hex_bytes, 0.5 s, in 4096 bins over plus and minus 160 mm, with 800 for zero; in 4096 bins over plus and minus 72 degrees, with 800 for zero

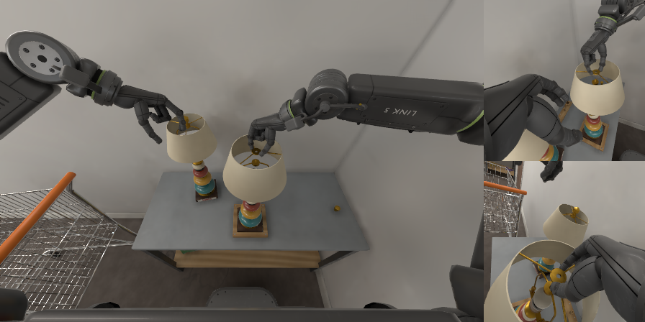R 40 302 313, -20 96 -18, -72 -2 69, 12, tips 13 22 104, 13 55 105, 5 38 53, -8 36 47, -18 35 43. L -165 231 297, 36 88 -32, -67 1 -75, 47, tips 12 -9 105, 20 -69 105, 5 -69 105, -8 -34 55, -18 -32 50. Base. Head 0 48. Camera 806, 0 74 67, 100 0 0

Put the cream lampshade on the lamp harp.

7EE80285A800800800FFF7F47EB80E7FC81380480080080080080080080080080080080080080080080069E800800800800800800800800800800800800800800800800800800800800
